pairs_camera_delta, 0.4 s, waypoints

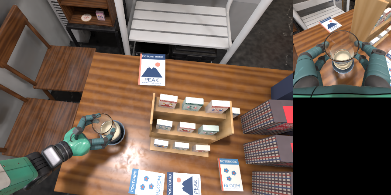R -161 108 644, 59 -35 73, 72 63 -28, 64, tips 19 -41 146, 18 39 146, -18 39 146, -18 -40 146. Camera 837, -1 -39 -92

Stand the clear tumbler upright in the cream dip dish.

position x=+0 y=+2 z=+3 rotation rx=-0.1 ry=+0.1 rz=+0.1 grip=-15 thumb thumb_x=+0 thumb_y=+17 thumb_z=-3 index index_x=+0 index_y=-24 index_z=-5 middle middle_x=+0 middle_y=-24 middle_z=-5 ring ring_x=+0 ring_y=+24 ring_z=-5
